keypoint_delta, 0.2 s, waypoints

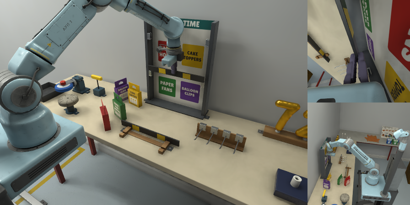R 89 373 908, 6 99 8, 55 -10 83, 5. Camera 598, -1 52 86, 100 3 0

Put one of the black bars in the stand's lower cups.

R505499511502500505497501497
